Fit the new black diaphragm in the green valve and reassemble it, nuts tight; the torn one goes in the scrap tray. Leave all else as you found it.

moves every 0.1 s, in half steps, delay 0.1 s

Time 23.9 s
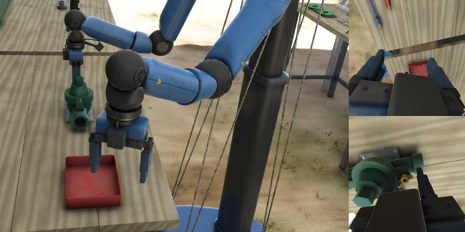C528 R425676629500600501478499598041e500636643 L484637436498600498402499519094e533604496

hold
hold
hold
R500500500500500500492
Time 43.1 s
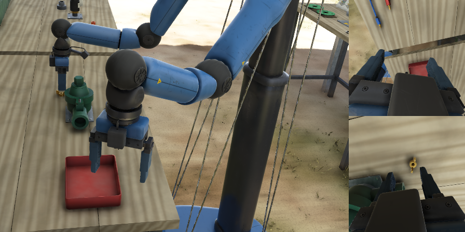C528 R408687640497600499478500598056e489631646 L484637436498600498402499519094e533604496

R536424449499500507500
R536426446499500507500
R538430445499500507500
R542436440497500509500
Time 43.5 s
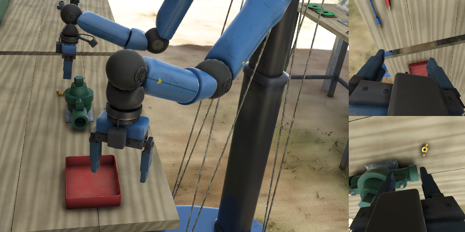C528 R415670630491600499479499598056e496634643 L484637436498600498402499519094e533604496

R545458432496500510500
R549482428496500510500
R542492440497500509500
R529494459
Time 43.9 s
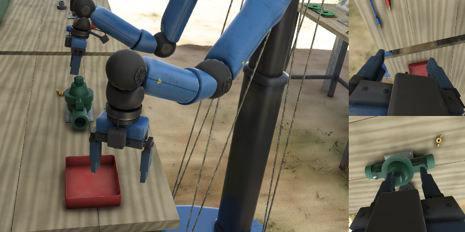C528 R425660615483599496479500598056e504636640 L484637436498600498402499519094e533604496

R514498480499500501500
R503500494
hold
hold
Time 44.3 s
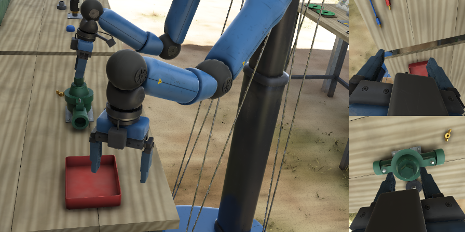C528 R429659610481598496479500598056e507637639 L484637436498600498402499519094e533604496

R500516500
R500530500500500500487
R500534500
R500530500
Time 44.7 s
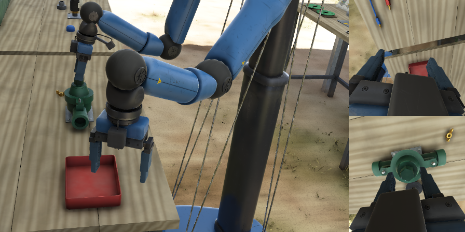C528 R429663610481598496479500598056e508638640 L484637436498600498402499519094e533604496

R500518500
hold
hold
R501500501499500501460
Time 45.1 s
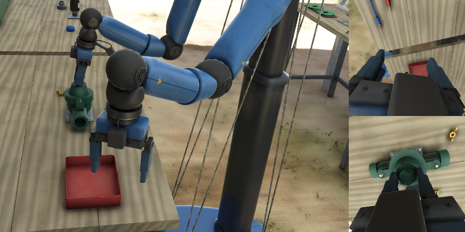C528 R429667609481598496479500598043e509638640 L484637436498600498402499519094e533604496

R501500501499500501460
R501500501500500500490
R500500500500500500490
R500496500500500500490
R500478500
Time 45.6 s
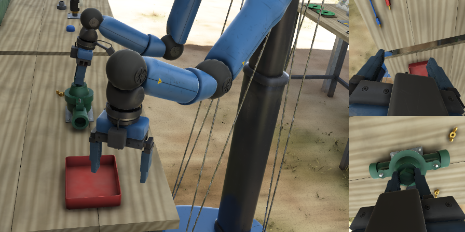C528 R429667610481598495479500598033e510638640 L484637436498600498402499519094e533604496

R500456500
R501446499
R503448500
R501468501
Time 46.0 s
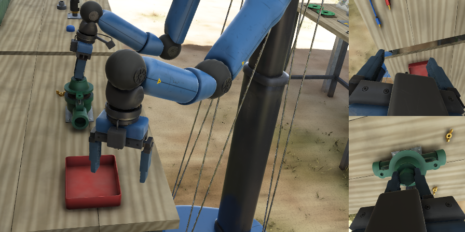C528 R429661610481598495479500598033e507637639 L484637436498600498402499519094e533604496

R500488500
hold
hold
R517498486
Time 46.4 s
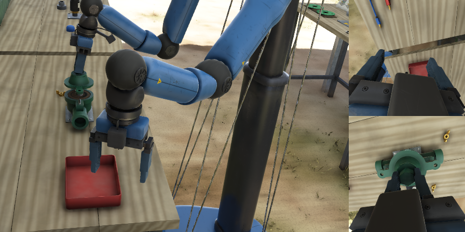C528 R429656609481598495479500598033e505637639 L484637436498600498402499519094e533604496

R535498467500500503500
R553500449
R568502437499500501500
R572514433
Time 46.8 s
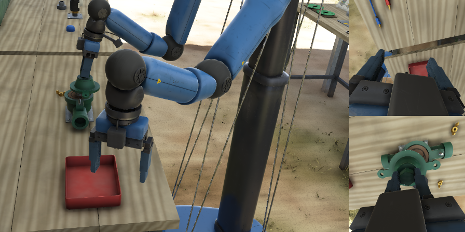C528 R438657601479598496479500598033e510638638 L484637436498600498402499519094e533604496

R570528435500500497500
R566542439
R560554444
R549568453
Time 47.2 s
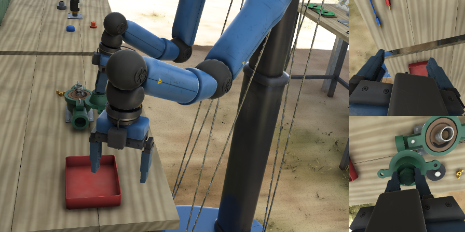C528 R453664587480598496479500598033e518639638 L484637436498600498402499519094e533604496

R541578462
R532576473
R521568481
R511552491
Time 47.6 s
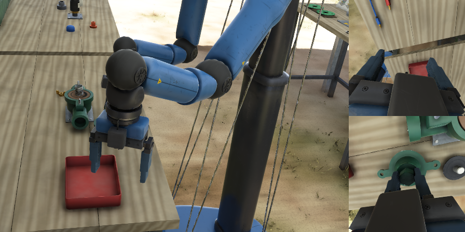C528 R460679580480598496479500598033e523640641 L484637436498600498402499519094e533604496

R506540497500498500523
R501520499
R500504500500500500500
hold
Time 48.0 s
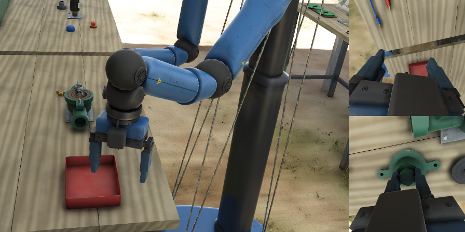C528 R462688578480598495478500598042e524640642 L484637436498600498402499519094e533604496

hold
hold
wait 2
R496480507
R486460514500500500497
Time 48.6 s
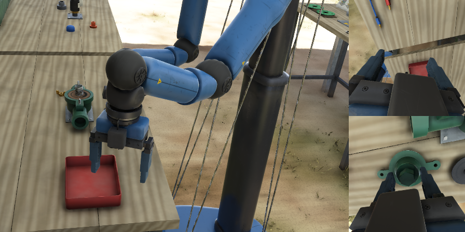C528 R462688578480598495478500598056e524640642 L484637436498600498402499519094e533604496

R472446528
R456442544
R442450555
R437458561
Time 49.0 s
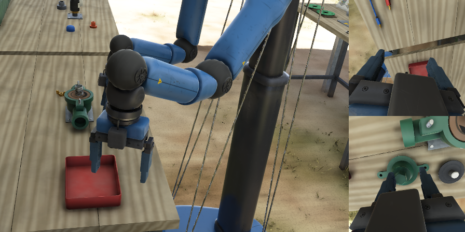C528 R456678584480598495478501598053e522640641 L484637436498600498402499519094e533604496

R434460564
R434464564
R434478564
R437494561
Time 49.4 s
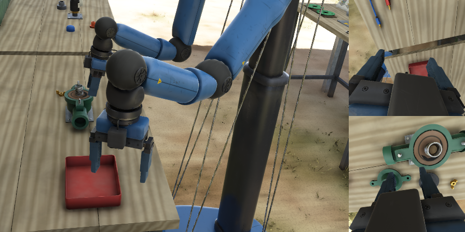C528 R441669598481598495478501598053e516639640 L484637436498600498402499519094e533604496

R448502550
R465504536
R483502517
R496500504
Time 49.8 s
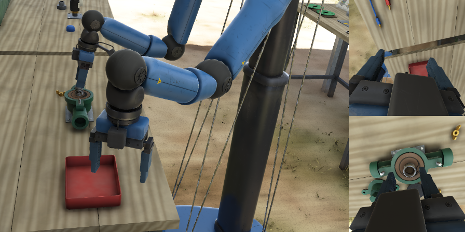C528 R430668608481598495478501598053e511638641 L484637436498600498402499519094e533604496

hold
hold
hold
R500516500
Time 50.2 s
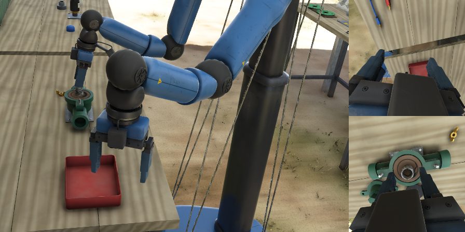C528 R429669610480598495478500598053e510638641 L484637436498600498402499519094e533604496

R500530500500500500486
R500534500
R500530500
R500518500
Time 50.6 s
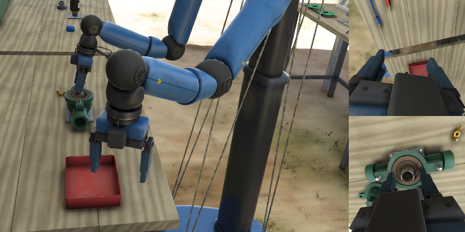C528 R429674609481598496478500598045e512639641 L484637436498600498402499519094e533604496

hold
hold
R500498500500500500461
hold
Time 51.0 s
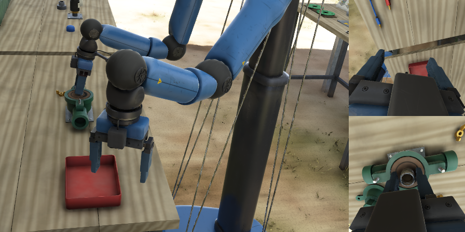C528 R429676609480598496478500598039e512639641 L484637436498600498402499519094e533604496

hold
hold
R501496501
R501482501
R500470500
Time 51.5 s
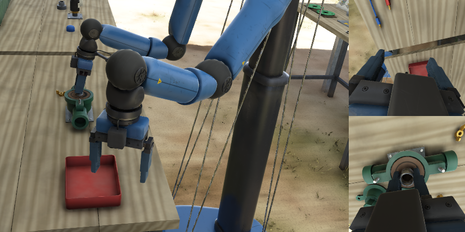C528 R429676609480598496478500598029e512639641 L484637436498600498402499519094e533604496

R500464500
R500466500
R500478500
hold
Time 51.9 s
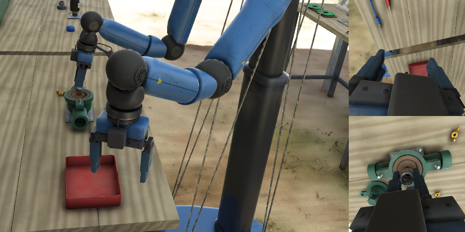C528 R429669609480598495478500598029e510638641 L484637436498600498402499519094e533604496

hold
hold
R510502518
R523506539
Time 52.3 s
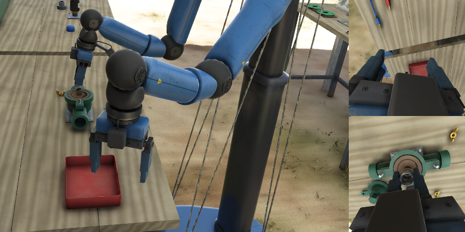C528 R429668610480598496478500598029e510638640 L484637436498600498402499519094e533604496

R533516561
R539528575
R540542576
R539556569
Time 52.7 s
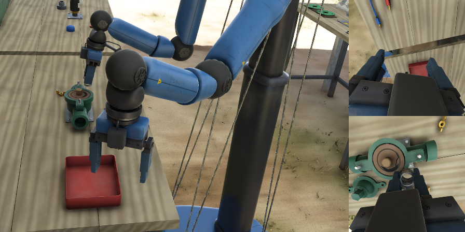C528 R435672622481598495478501598029e519640645 L484637436498600498402499519094e533604496

R534566562
R530570558
R526566548
R520558537
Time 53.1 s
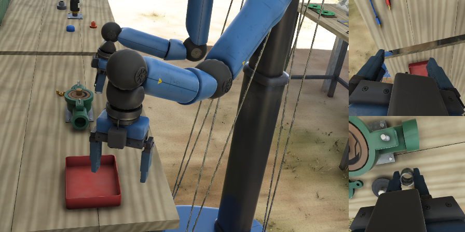C528 R443688637481598495478501598029e532640649 L484637436498600498402499519094e533604496

R511546523
R506534511500500500525
R503518503
hold
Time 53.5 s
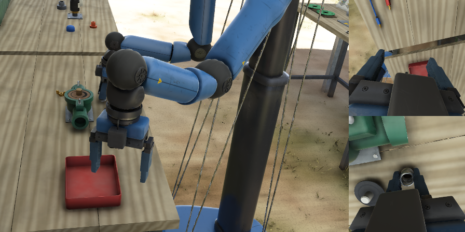C528 R446697642481598495478501598029e537640649 L484637436498600498402499519094e533604496

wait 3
R500500500
hold
hold
R497476494500500500490
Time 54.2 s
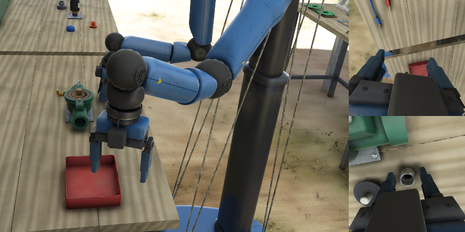C528 R446697641481598495478500598054e537640649 L484637436498600498402499519094e533604496

R493450484
R481428468
R473418451
R466422435
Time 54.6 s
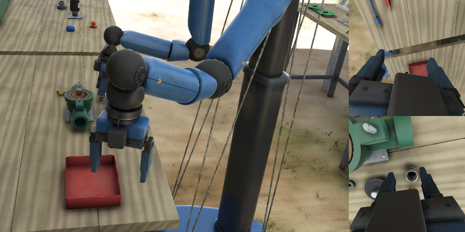C528 R444688638480598495478500598048e534640649 L484637436498600498402499519094e533604496

R460436424
R454454415
R454470415
R463482430
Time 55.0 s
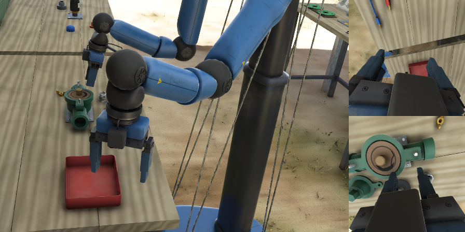C528 R435674621480598496478500598044e520640645 L484637436498600498402499519094e533604496

R473492448500500500500
R487498473
R497498492
hold
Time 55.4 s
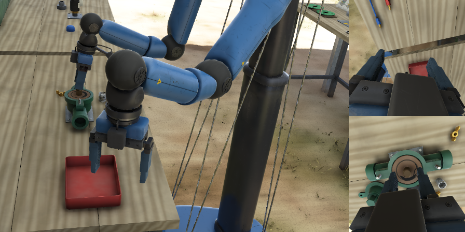C528 R429671609481598496479500598044e511638641 L484637436498600498402499519094e533604496

hold
hold
hold
R499516501
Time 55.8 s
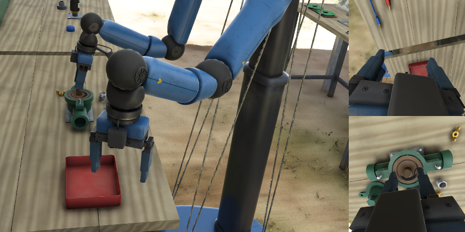C528 R429671609481598496478500598044e511638641 L484637436498600498402499519094e533604496

R499530501500500500485
R500534500
R500530500
R500518500
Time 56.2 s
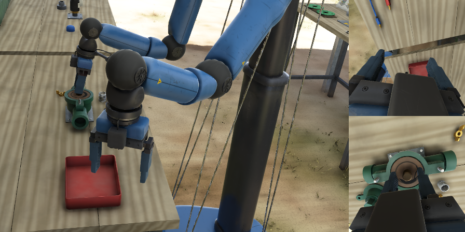C528 R429676609481598496478500598044e512639641 L484637436498600498402499519094e533604496

hold
hold
R501498501500500500471
hold
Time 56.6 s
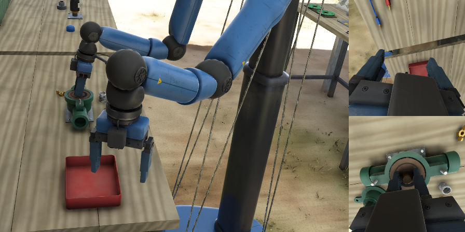C528 R429679609481598496478500598029e512639641 L484637436498600498402499519094e533604496

hold
R500500500
R500496500
R500480500
R500462500
